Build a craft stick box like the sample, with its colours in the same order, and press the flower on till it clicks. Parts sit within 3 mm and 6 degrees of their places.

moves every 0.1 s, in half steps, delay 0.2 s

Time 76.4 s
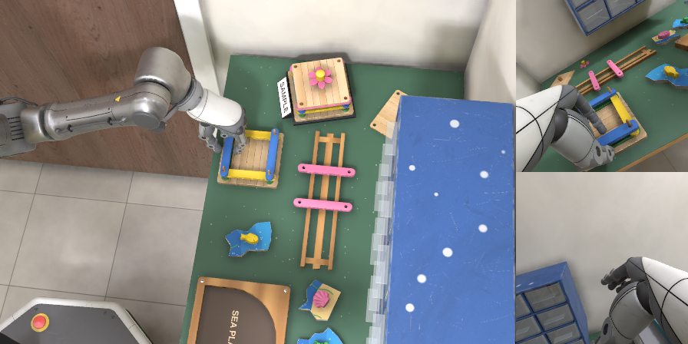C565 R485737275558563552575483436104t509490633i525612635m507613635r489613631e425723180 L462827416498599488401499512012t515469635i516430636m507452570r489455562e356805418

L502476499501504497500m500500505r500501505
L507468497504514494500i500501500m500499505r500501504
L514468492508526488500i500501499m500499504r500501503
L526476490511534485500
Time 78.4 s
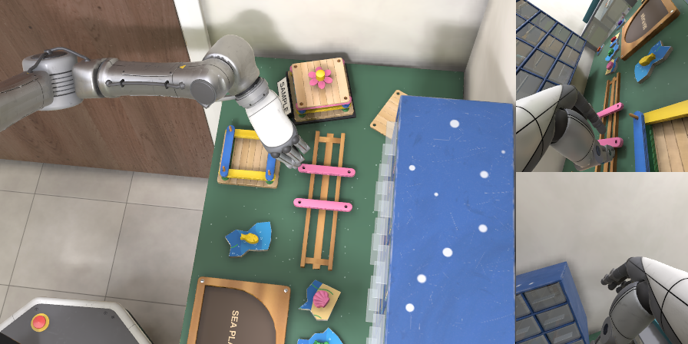C565 R485737275558563552575483436104t509490633i525612635m507613635r489613631e425723180 L497821407541591501468513594011t515468635i517431635m506453580r489457571e385789437

L539498491512536482500
L538498491511536485500i499500500
L535500490511536485500
L526508494511532485500
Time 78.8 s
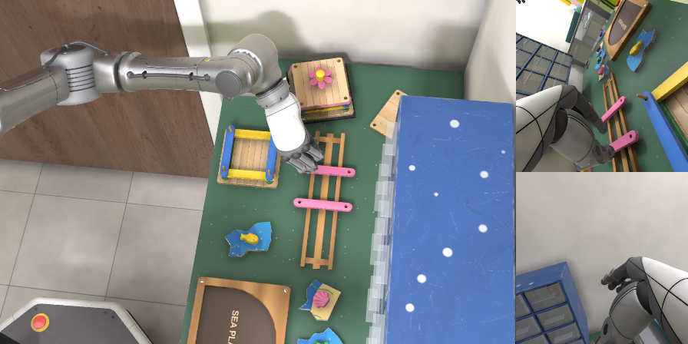C565 R485737275558563552575483436104t509490633i525612635m507613635r489613631e425723180 L505821406551586497495507600011t515468635i517431635m506452580r489457571e395785437

L516516496510528487500
L507518497506516493500
L501516497
L497510499
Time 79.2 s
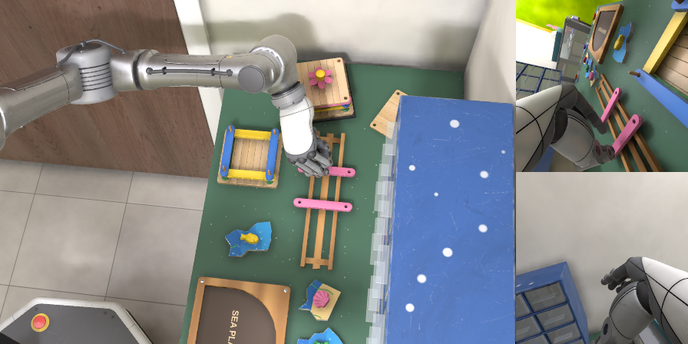C565 R485737275558563552575483436104t509490633i525612635m507613635r489613631e425723180 L510824404557582492514501599011t515468635i517431635m506452580r489457571e401784435

L497502499500500500500
hold
hold
L497506499
L497514499502500499500
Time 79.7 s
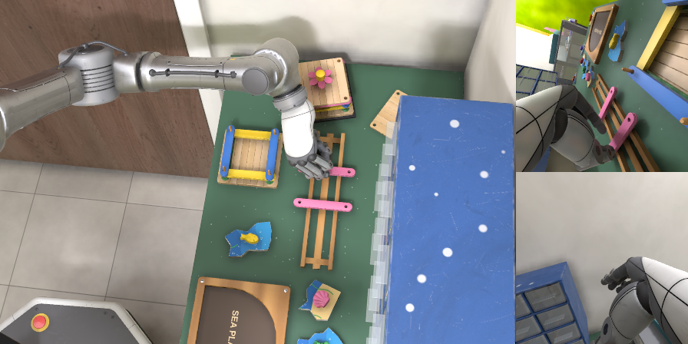C565 R485737275558563552575483436104t509490633i525612635m507613635r489613631e425723180 L510826404557582491514501599011t515468635i517431635m506452580r489457571e401784435

L497520499
L497520499
L497516499
L497510499
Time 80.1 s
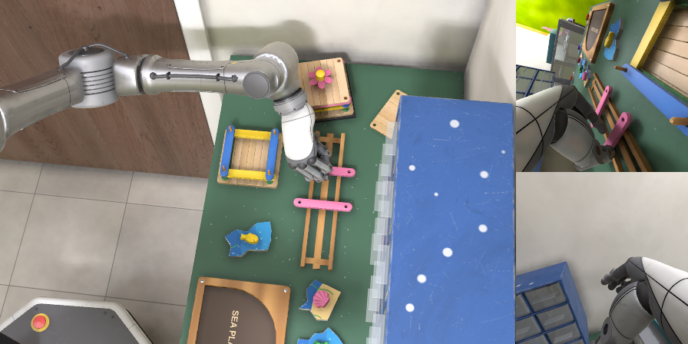C565 R485737275558563552575483436104t509490633i525612635m507613635r489613631e425723180 L510830404557582492514500599011t515468635i517431635m506452580r489457571e401785434

L497504499
hold
hold
hold
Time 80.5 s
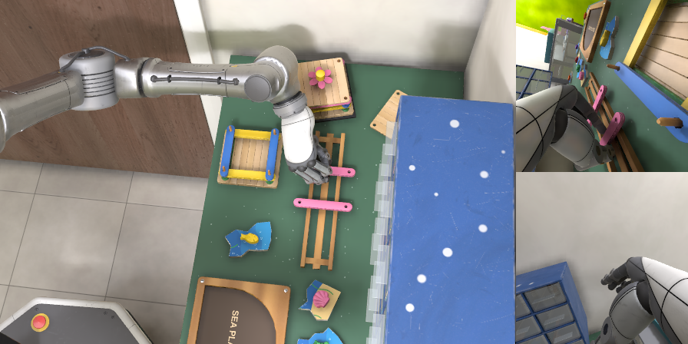C565 R485737275558563552575483436104t509490633i525612635m507613635r489613631e425723180 L510831404557582492514500599011t515468635i517431635m506452580r489457571e401786433

Lt501495500i500502500
Lt501494500i500504500
Lt501494500
Lt501495500i500504500
Lt500497499i500502499
Lt501494498i501506498m500501499r500500498
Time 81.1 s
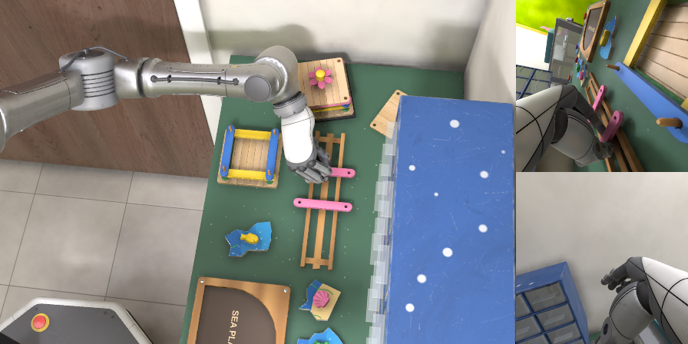C565 R485737275558563552575483436104t509490633i525612635m507613635r489613631e425723180 L510831404557582492514500599004t516463635i517433636m506452580r489457571e401786433

Lt500491497i501509497m500500497r500500497
Lt501491497i501508498r500500497
L497490499t500491497m500500497r500500497
L497478499t500492497m500500497r500500497
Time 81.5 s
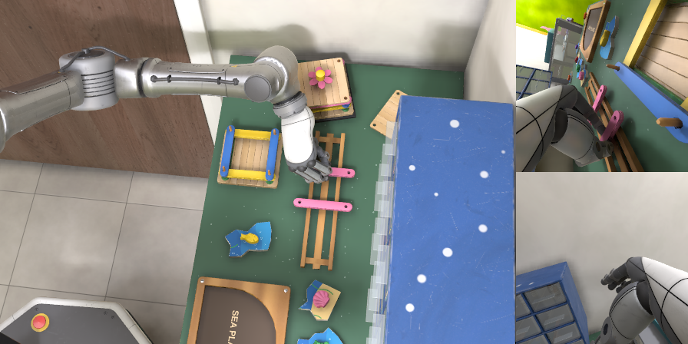C565 R485737275558563552575483436104t509490633i525612635m507613635r489613631e425723180 L510831404557582492514500599003t516462634i517434635m506452578r489457568e401786433

L496460501t500492498m500500497r500500497
L491442504t500492498m500500497r500500497e498488512
L471442514t500492498m500500497r500499497
L447456528
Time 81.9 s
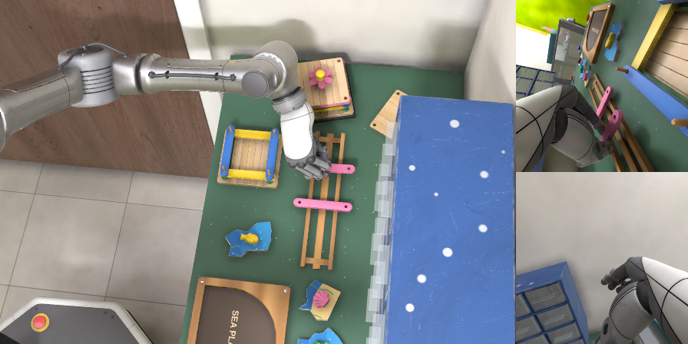C565 R485737275558563552575483436104t509490633i525612635m507613635r489613631e425723180 L509824405557582492514500599003t516462634i517434635m506452574r489457565e400784435

L422474542t500492498m500500497r500499497
L405488553t500492498m500500497r500499498
L396496559t500492498m500500497
L395500560t500492497m500500497r500498499
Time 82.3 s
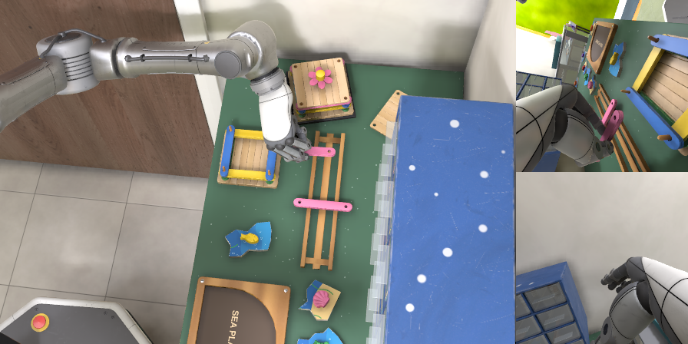C565 R485737275558562552575483437104t509490633i525612635m507613635r489613631e425723180 L495818413557582492514499599003t516462634i517434635m507452571r489455561e386781443

L406500551499500503500t500492497m500499498
L426502541t500492497
L452504526t500492498
L475506512t500492498
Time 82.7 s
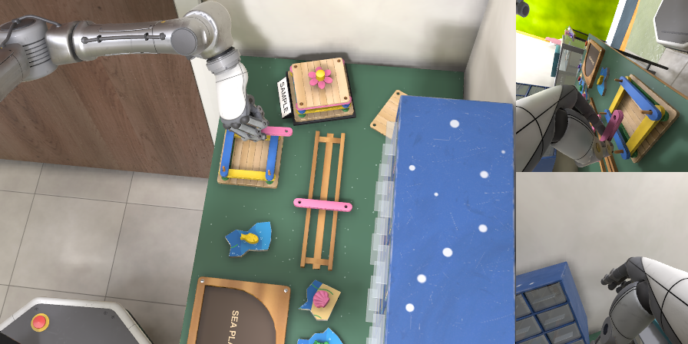C565 R485737275558562552575483437104t509490633i525612635m507613635r489613631e425723180 L477818423557582492514500599003t517462634i517434635m507451568r489453560e368778447

L491504504500500500500t500492498i501508498
L497502499t500492498
Lt500492498
L497498499t500492498
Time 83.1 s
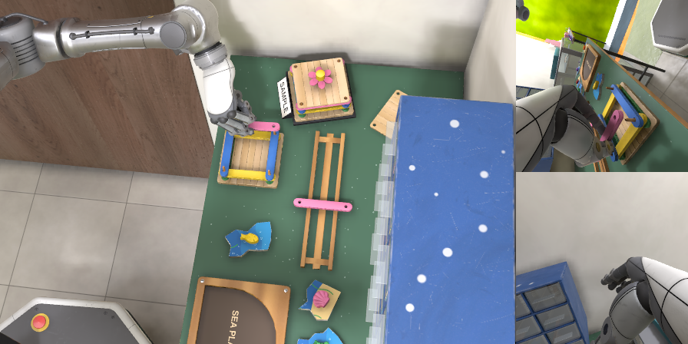C565 R485737275558563552575483436104t509490633i525612635m507613635r489613631e425723180 L474820425557582492514500599004t516462634i517434635m507451568r489453560e365778448

Lt500492497
L498500501500502500500t500492497
L498504501498506501500t500492497
L501504502496506500500t500492498
Lt500492498
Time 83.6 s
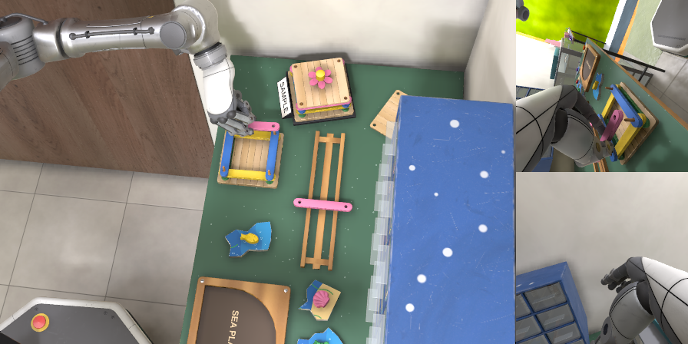C565 R485737275558563552575483436104t509490633i525612635m507613635r489613631e425723180 L473820426557582491515500599003t517462634i517434635m507451568r489453560e366778448

L497498499t500492498
Lt500492498
Lt500492498
L497498499500502500500t499492498
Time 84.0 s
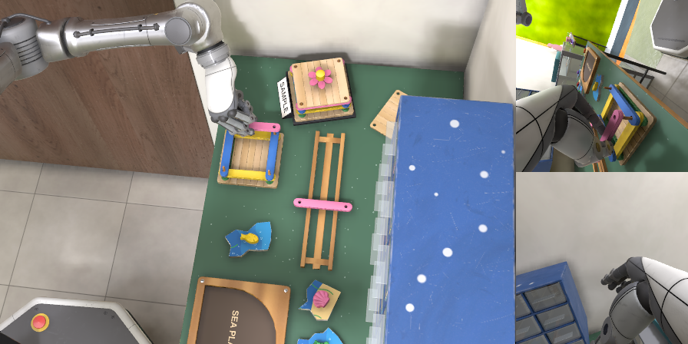C565 R485737275558563552575483437104t509490633i525612635m507613635r489613631e425723180 L474821426556582488517502599003t517462634i517434635m507451568r489453560e367778447

L498500501t499492498
L498500501501502502500t499492497
L497500499t499492497
L499502496502502499500t499492497
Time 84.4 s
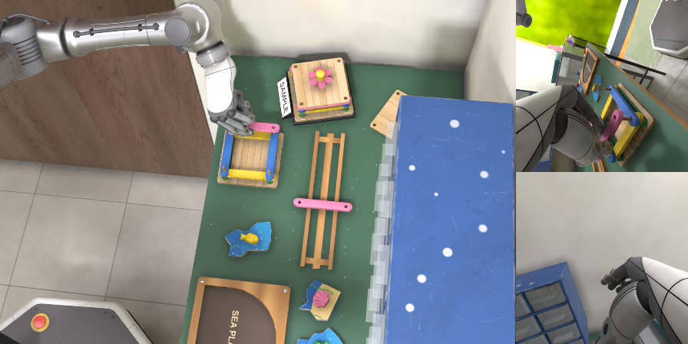C565 R485737275558563552575483436104t509490633i525612635m507613635r489613631e425723180 L474821426556582488518502598004t516462634i517434635m507451568r489453560e367778448

L499506498t499493498
L497510499t499493498
L497514499t499493498
L497516499t499492498
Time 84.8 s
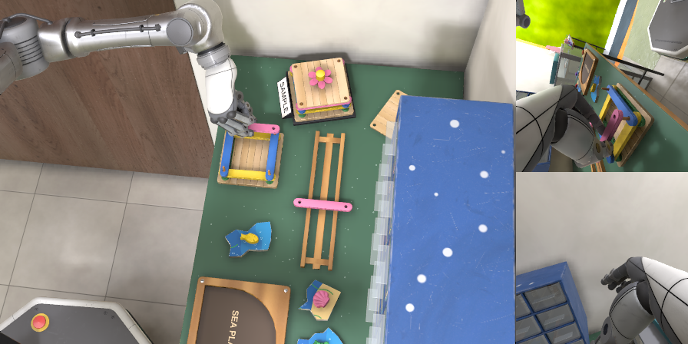C565 R485737275558563552575483436104t509490633i525612635m507613635r489613631e425723180 L474822426556582488519502598004t516462634i517434635m507451568r489453560e367779447

L499514498t499492498
L499510498t499492498
Lt499492498i501509497
Lt499492498
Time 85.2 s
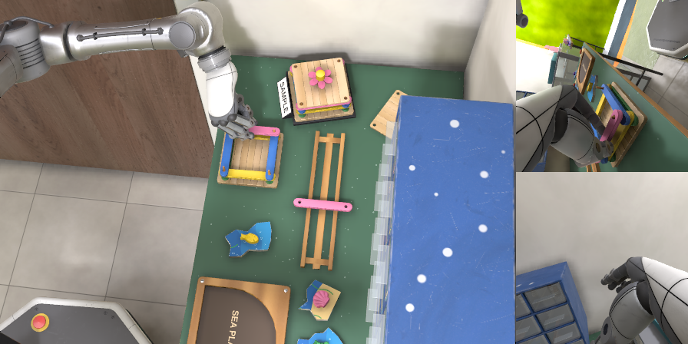C565 R485737275558563552575483436104t509490633i525612635m507613635r489613631e425723180 L474826426556582488519502598004t516462634i517434635m507451568r489453560e368780446

Lt499492498
L497498499t499492498
Lt500496499i501504499
Lt500500499i500500501
Lt500501500i500499500
hold
Lt500501500i500499499
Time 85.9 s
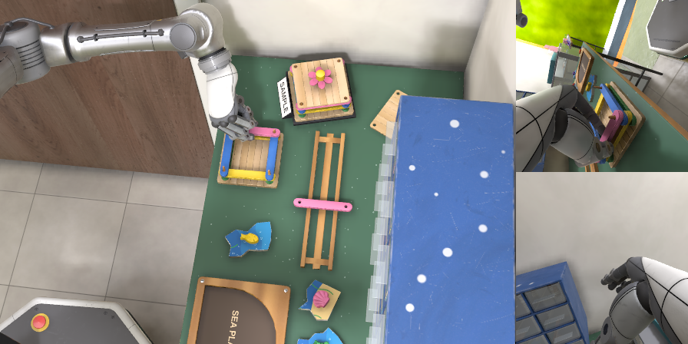C565 R485737275558563552575483436104t509490633i525612635m507613635r489613631e425723180 L473826426556582488519502598006t516463634i517433636m507451568r489453560e367780446

Lt500501500
Lt500503500i500497500
Lm500500501
L499490498t500503500i500499500m500499504r500502505
L500480496m500502507r500503507
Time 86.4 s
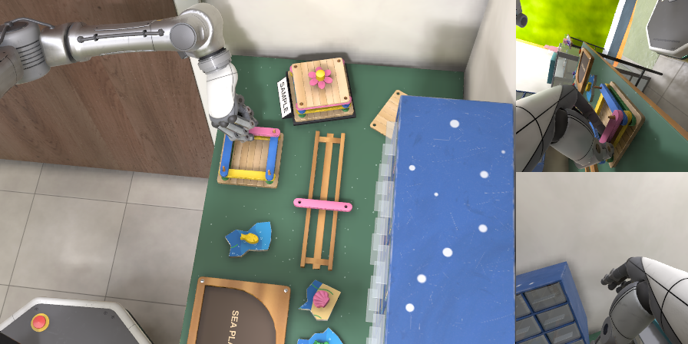C565 R485737275558563552575483436104t509490633i525612635m507613635r489613631e425723180 L473826426556582488519502598009t516466634i517431635m507451568r489453560e367780446

L507466486500498500500m500504506r500503507
L520458470m500501506r500501506
L540462449500498500500m500500506
L558478429500498500500m500499504r500500503
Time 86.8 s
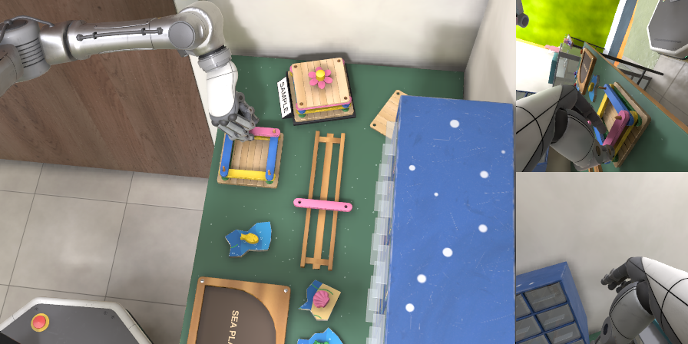C565 R485737275558563552575483436104t509490633i525612635m507613635r489613631e425723180 L475822424556582488518502598010t516468634i517430635m507454575r489457568e369779447

L570492416502496499500
L576496409m500500501
L577498407500498500500
L575500407500498500500
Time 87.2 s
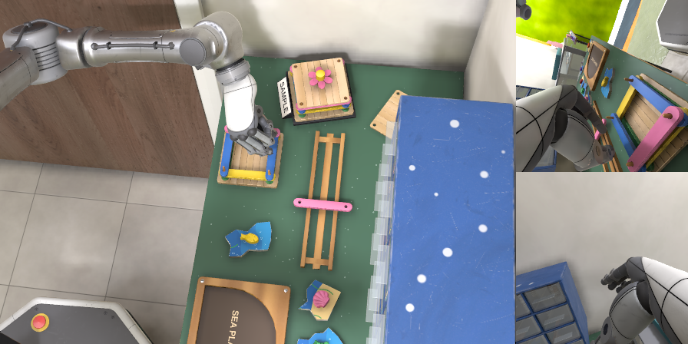C565 R485737275558563552575483436104t509490633i525612635m507613635r489613631e425723180 L487818410556582490516501599010t516468634i517430635m507453579r489457571e382782443

L569510414502496499500
L561524426e565530446
L542532444
L523530467499498498500
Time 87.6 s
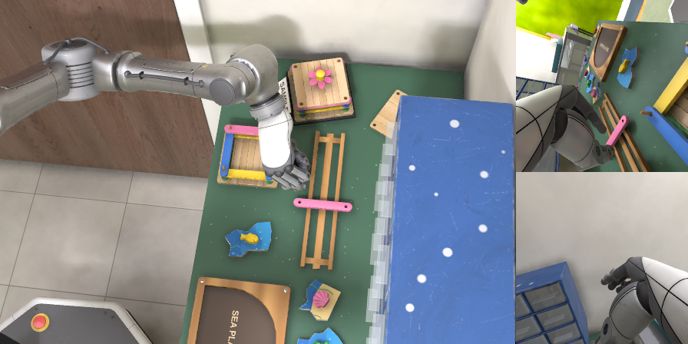C565 R485737275558563552575483436104t509490633i525612635m507613635r489613631e425723180 L502820392555583492514500599010t516468634i517430635m507453580r489457571e398786434

L509520486
hold
hold
hold
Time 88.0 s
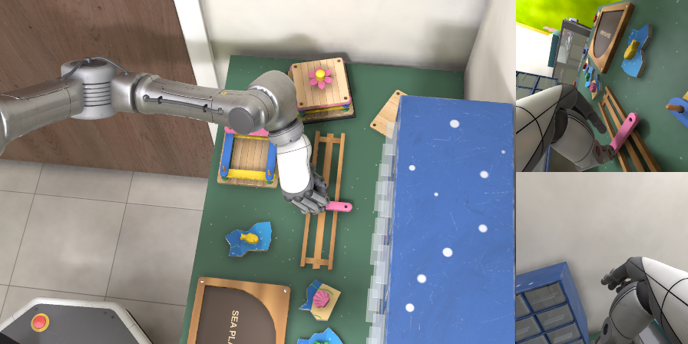C565 R485737275558563552575483436104t509490633i525612635m507613635r489613631e425723180 L508825386556583492514501599010t516468634i517430635m507453580r489457571e401789430

hold
L496508501
L496516501503500501500
L496520501
L498518501
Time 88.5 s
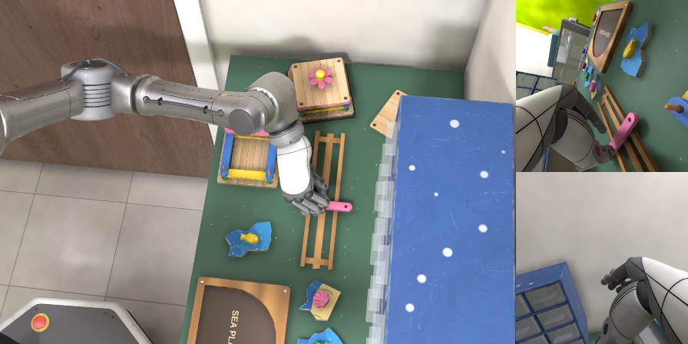C565 R485737275558563552575483436104t509490633i525612635m507613635r489613631e425723180 L507827386556582492514500599010t516468634i517430635m507453580r489457571e400790430

L497518499
L497512499
hold
hold
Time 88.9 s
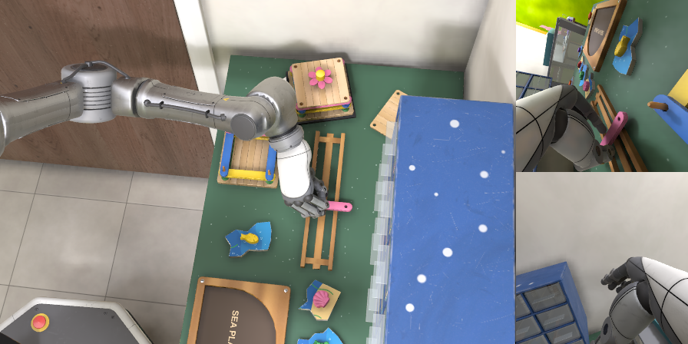C565 R485737275558563552575483436104t509490633i525612635m507613635r489613631e425723180 L507831386556583493513500599010t516468634i517430635m507453580r489457571e400791429

hold
Lt501496500i500502500
Lt501495500i500504500
Lt501495500
Lt501496500i500504500
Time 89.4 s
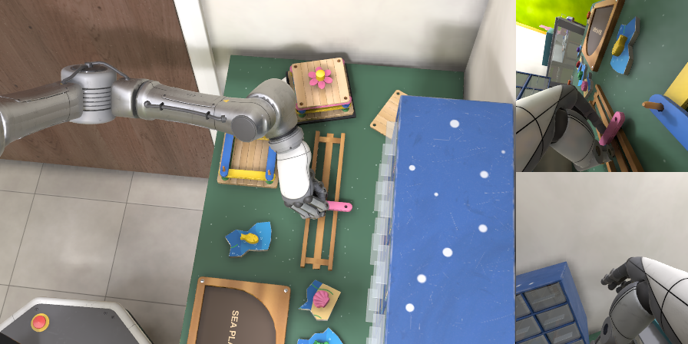C565 R485737275558563552575483436104t509490633i525612635m507613635r489613631e425723180 L507831386556583493513500599008t516466634i517431635m507453580r489457571e400791429

Lt500499500i500501500
Lt500496498i500505498m500500499r500500499
Lt501492497i501508497m500500496r500500497
Lt501492497
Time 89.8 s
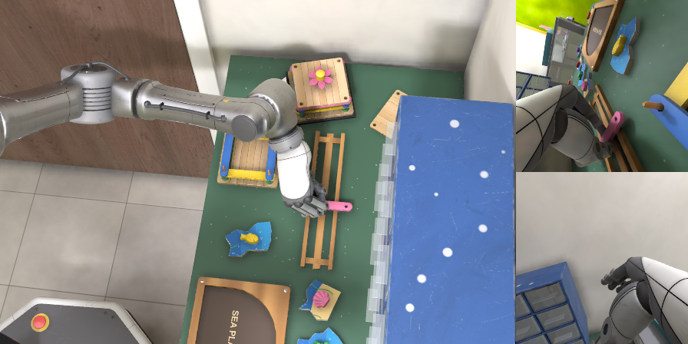C565 R485737275558563552575483436104t509490633i525612635m507613635r489613631e425723180 L507831387556583493513500599004t516463635i517433636m507453580r489457571e400791429

L497492499t500492498m500500496r500500497
L497480499t500492498m500500497r500500497
L496462501t500492498m500500497r500500497
L491444504t500492498m500500497r500500497
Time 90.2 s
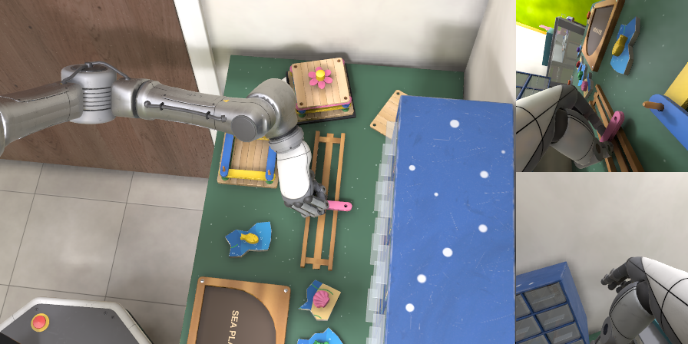C565 R485737275558563552575483436104t509490633i525612635m507613635r489613631e425723180 L507830386556583493513500599003t516463634i517435635m507453576r489457568e400790429

L472442511
L447454523t500493498m500500497r500499497
L422474536t500493498m500500497r500499497
L403488543498502501500t500493498m500500497e410494534
